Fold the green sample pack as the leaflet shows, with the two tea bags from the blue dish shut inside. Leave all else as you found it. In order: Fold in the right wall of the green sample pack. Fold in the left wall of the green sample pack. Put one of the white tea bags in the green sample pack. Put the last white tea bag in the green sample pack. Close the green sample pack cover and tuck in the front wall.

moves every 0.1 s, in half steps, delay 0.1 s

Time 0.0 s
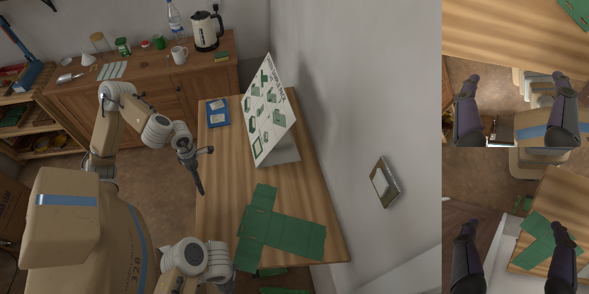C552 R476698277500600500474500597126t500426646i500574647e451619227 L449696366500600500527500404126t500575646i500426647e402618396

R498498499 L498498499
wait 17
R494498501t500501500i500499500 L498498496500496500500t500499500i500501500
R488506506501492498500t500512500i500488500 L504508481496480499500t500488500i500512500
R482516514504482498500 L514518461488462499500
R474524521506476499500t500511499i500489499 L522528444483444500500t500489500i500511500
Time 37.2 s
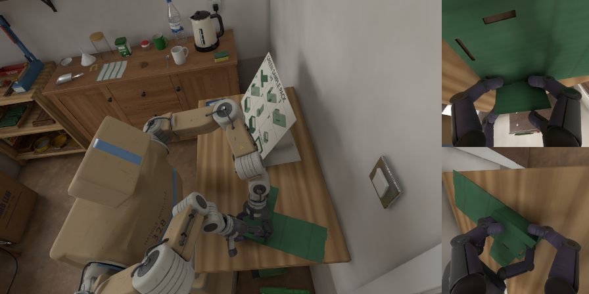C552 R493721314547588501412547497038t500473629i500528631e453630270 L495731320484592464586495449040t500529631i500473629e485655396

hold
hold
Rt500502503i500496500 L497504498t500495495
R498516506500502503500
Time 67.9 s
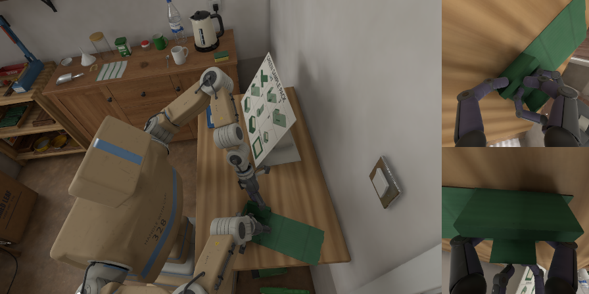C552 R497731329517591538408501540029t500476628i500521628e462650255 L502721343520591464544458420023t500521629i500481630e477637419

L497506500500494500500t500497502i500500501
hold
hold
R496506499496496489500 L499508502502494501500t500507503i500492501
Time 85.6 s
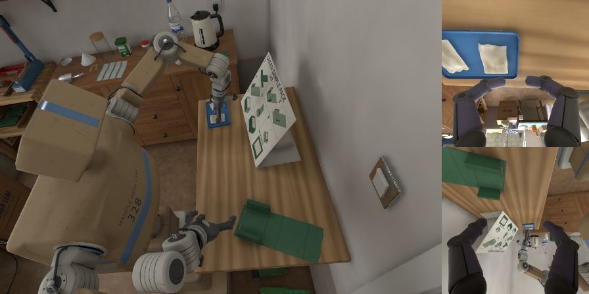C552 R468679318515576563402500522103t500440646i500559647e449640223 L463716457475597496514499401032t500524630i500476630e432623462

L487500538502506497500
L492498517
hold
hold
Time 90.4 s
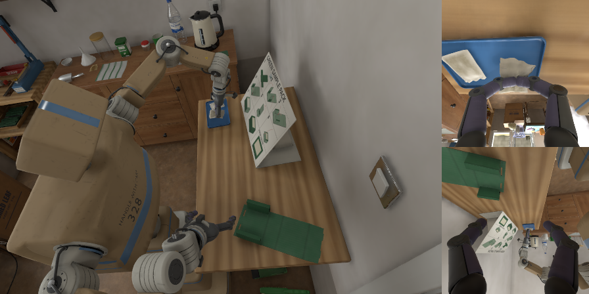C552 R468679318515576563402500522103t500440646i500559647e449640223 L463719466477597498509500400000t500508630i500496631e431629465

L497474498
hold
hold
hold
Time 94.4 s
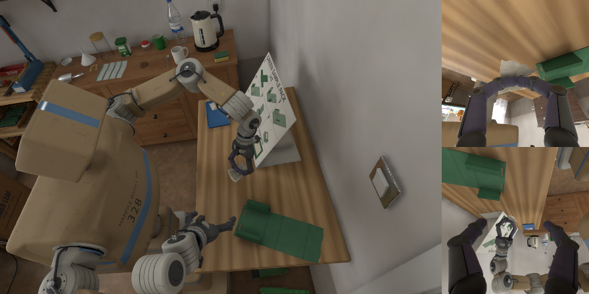C552 R468679317515576563402500522103t500440646i500559647e449640223 L487707369475592470573497431000t500508630i500496631e458627421

L512498441496480502500
L512498444496482502500
L513498442496482502500
L516500425495476504500
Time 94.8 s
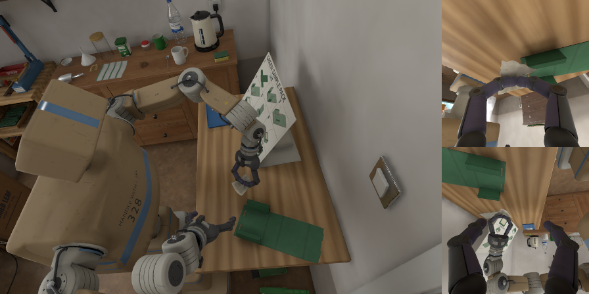C552 R468679317515576563402500522103t500440646i500559647e449640223 L491707356477591465582498442000t500508630i500496631e460630412

L519500412495472504500
L519500414495474504500
L516500425495476504500
L512500444496482502500
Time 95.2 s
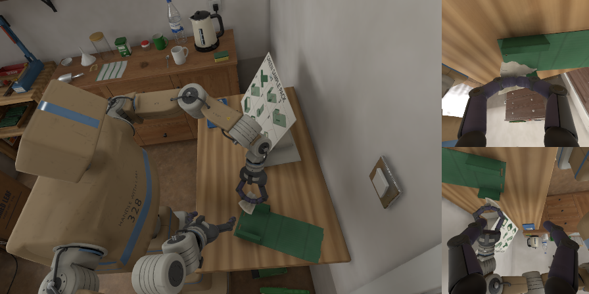C552 R468679317515576563402500522103t500440646i500559647e449640223 L496708338481589458591500459000t500508630i500496631e460635397

L506506462497490500500
L499528474498496499500
L494552485
L492570491
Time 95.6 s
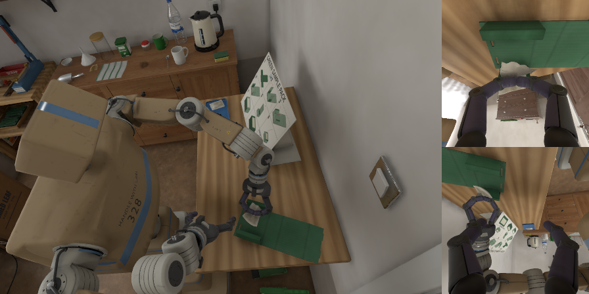C552 R468679317515576563402500522103t500440646i500559647e449640223 L497712329483588456594500465000t500508630i500496631e458639387

L491574496
L492558497
L494538501
L495516504
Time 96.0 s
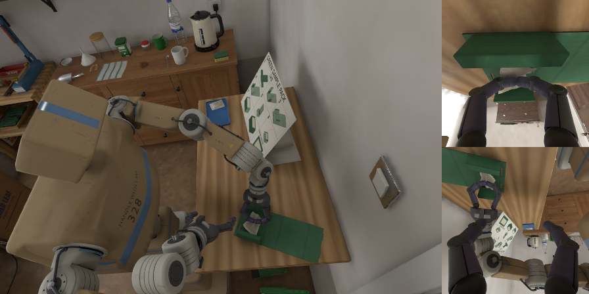C552 R468679317515576563402500522103t500440646i500559647e449640223 L496727328483588456594500465000t500508630i500496631e457648384

hold
hold
hold
hold
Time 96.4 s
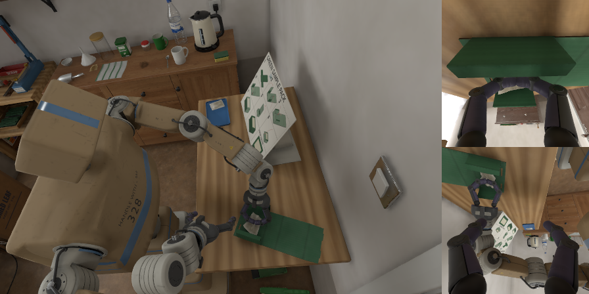C552 R468679317515576563402500522103t500440646i500559647e449640223 L496728328484588456594500465000t500508630i500496631e457650384

hold
L494498508
hold
L494496505
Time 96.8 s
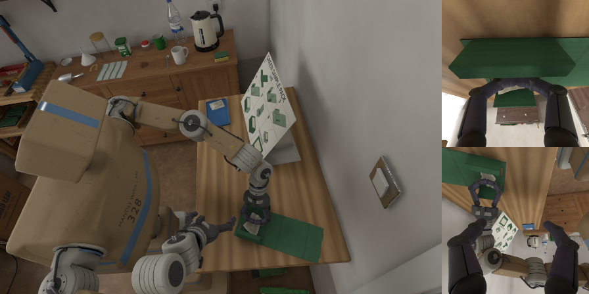C552 R468679317515576563402500522103t500440646i500559647e449640223 L496728328484588456594500465000t500508630i500496631e457650384

hold
hold
hold
Lt500496497i500507495
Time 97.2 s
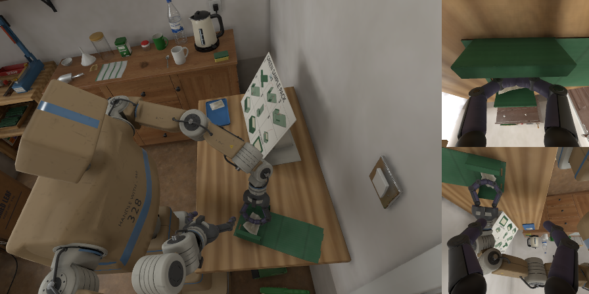C552 R468679317515576563402500522103t500440646i500559647e449640223 L496728328484588456594500465000t500508630i500496631e457649385

Lt500504499i500496498
Lt500513499i500485499
Lt500516501i500481500
Lt500513502
hold
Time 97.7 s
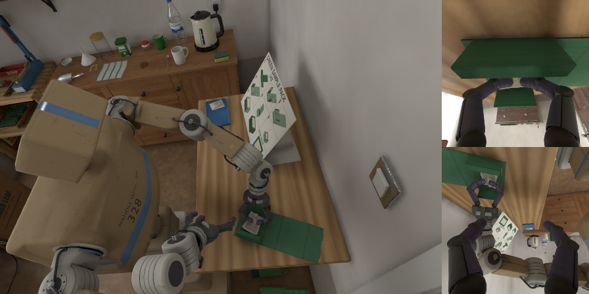C552 R468679317515576563402500522103t500440646i500559647e449640223 L496728328484588456594500465017t500519630i500485630e457649385

Lt500502500i500496500
hold
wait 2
Lt500500499
L495496504
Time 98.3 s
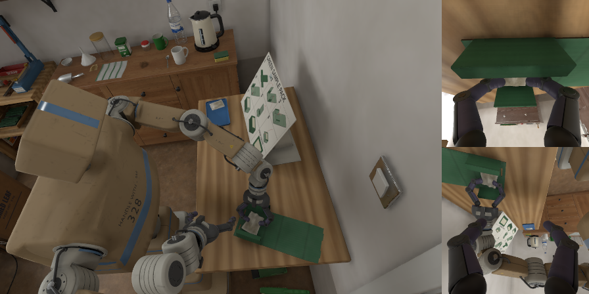C552 R468679317515576563402500522103t500440646i500559647e449640223 L496728328484588456594500465032t500525631i500476631e457649385

L495490504
L495478504
L495458506
L496434509
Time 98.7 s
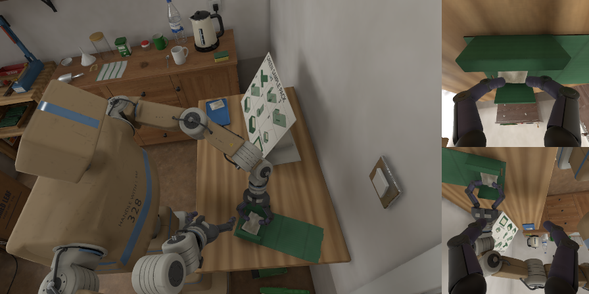C552 R468679317515576563402500522103t500440646i500559647e449640223 L496725328484588456594500465032t500525630i500476631e458648385

L499422512
L499422514
L496444522
L493472532500502500500
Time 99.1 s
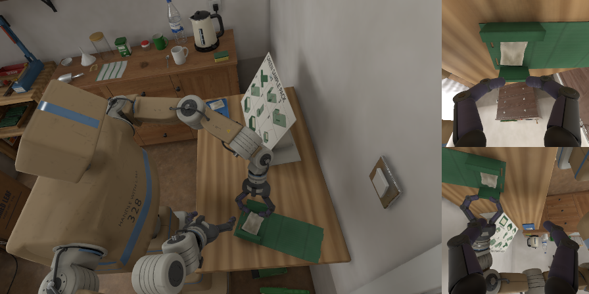C552 R468679317515576563402500522103t500440646i500559647e449640223 L497710330484588456594499465032t500525630i500476631e458639389

L489490544501506498500
L483494562504510498500
L480494577504514498500
L476496592505518496500
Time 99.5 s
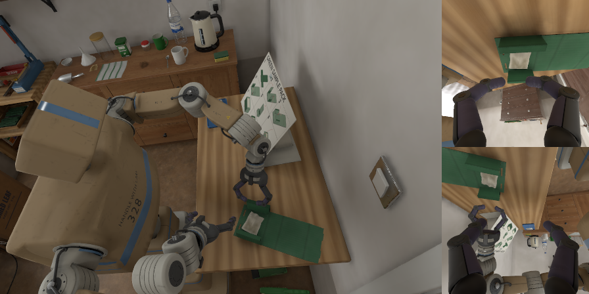C552 R468679317515576563402500522103t500440646i500559647e449640223 L496708341483589458592499460032t500525630i500476631e460635399

L476496589504518495500
L478496573504516495500
L480496563504514498500
L481498558504512498500
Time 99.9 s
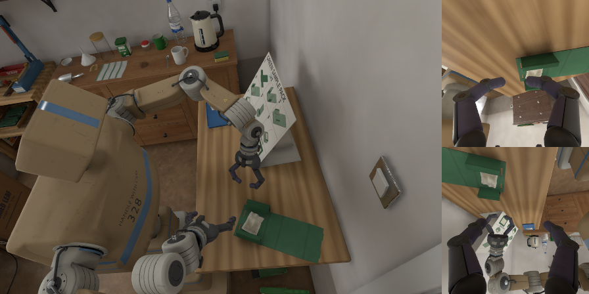C552 R468679317515576563402500522103t500440646i500559647e449640223 L491707358482591463586497449032t500525630i500476631e460632416

L483498560504512498500
L483498562505514496500
L482496564505514496500
L480496563502512497500
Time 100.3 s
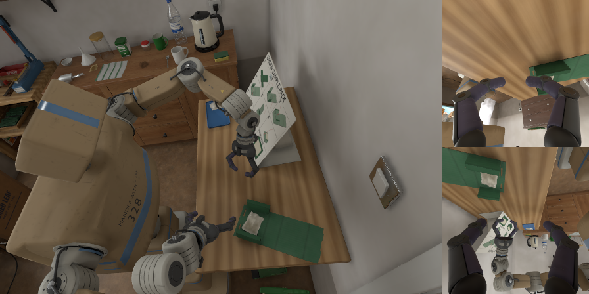C552 R468679317515576563402500522103t500440646i500559647e449640223 L488707371481593468581496441032t500525630i500476631e458629425

L480498563502512497500
L482498564504512498500
L482496564505514496500
L482496564505514496500
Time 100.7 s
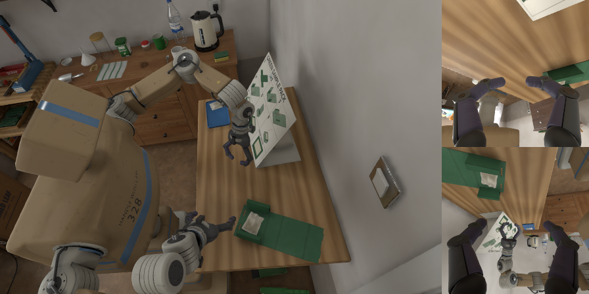C552 R468679317515576563402500522103t500440646i500559647e449640223 L485707385480594471575496434032t500525630i500476631e454627434

L486498549504510498500
L491498526
hold
L497498498500500500500
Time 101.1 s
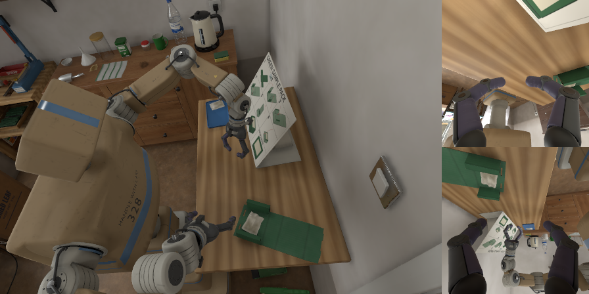C552 R468679317515576563402500522103t500440646i500559647e449640223 L483707394480595474571496430032t500525630i500476631e451626440

L497498498
hold
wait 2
L500498497
hold
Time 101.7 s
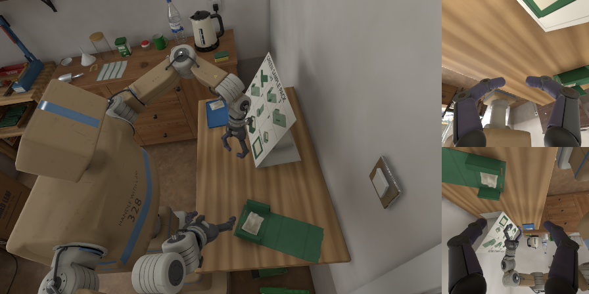C552 R468679317515576563402500522103t500440646i500559647e449640223 L483707393480595474571496430032t500525630i500476631e451626440

L498498499
hold
hold
L491498526501504498500
L484498551502510497500
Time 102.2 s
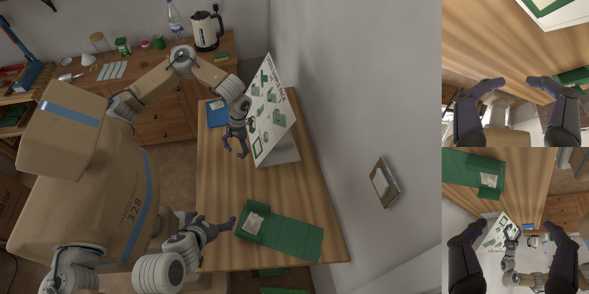C552 R468679317515576563402500522103t500440646i500559647e449640223 L483707393480595474571496430032t500525630i500476631e451626439

L483496562502512497500
L482496564502512497500
L480498580505514496500
L475498596506516495500
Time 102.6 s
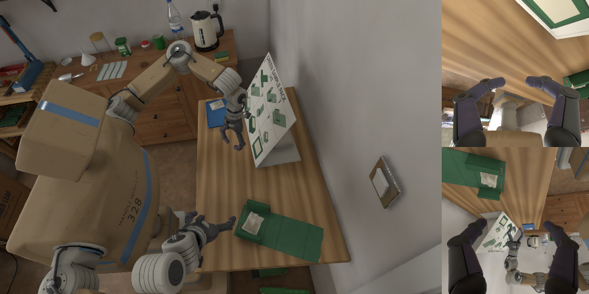C552 R468679317515576563402500522103t500440646i500559647e449640223 L480707405481595477565495424032t500525630i500476631e447624446

L474500605506516495500
L474502605505516496500e466492535
L478502589504514498500e475492524
L483502570504512498500e482498517
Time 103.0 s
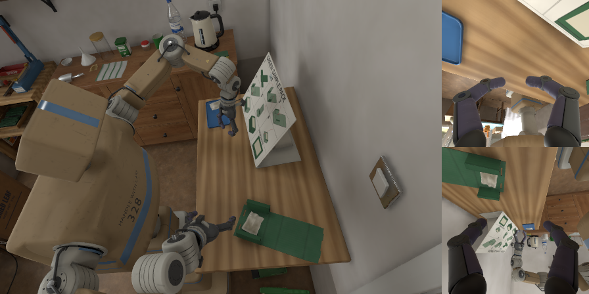C552 R468679318515576563402500522103t500440646i500559647e449640223 L476708427482597483556496417032t500525630i500476631e439623456

L484504561504510498500e485500514
L486504559504508498500
L486504562504508495500
L484506561504508495500
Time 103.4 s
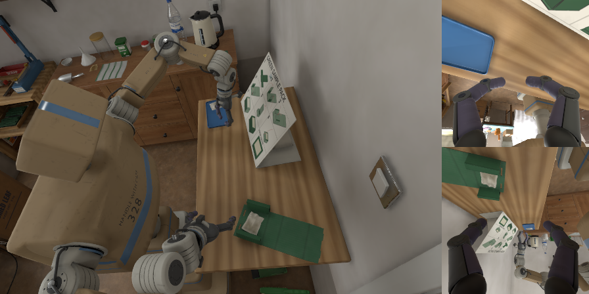C552 R468679318515576563402500522103t500440646i500559647e449640223 L472709442482597486549497413032t500525630i500476631e434622460

L484506561504508498500
L484506561504508498500
L486506559504508498500
L487506558504508498500
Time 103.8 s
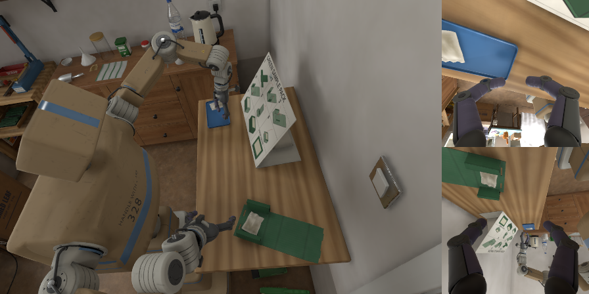C552 R468679318515576563402500522103t500440646i500559647e449640223 L470711456483598489544497410032t500525630i500476631e430623464

L487506558504508498500
L486506559502508497500
L483508572502510497500
L481512586505512496500
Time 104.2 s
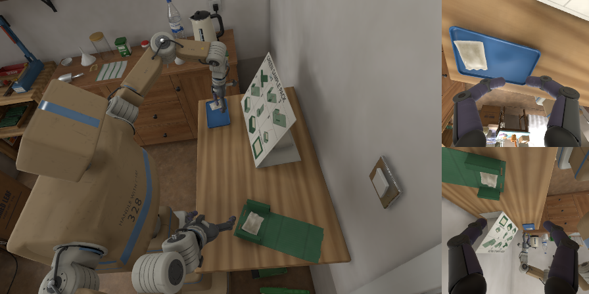C552 R468679318515576563402500522103t500440646i500559647e449640223 L467713469485598491538498408032t500525630i500476631e427625466

L482512581505512496500
L481510568504510498500
L487506548504506498500
L491504528504504498500
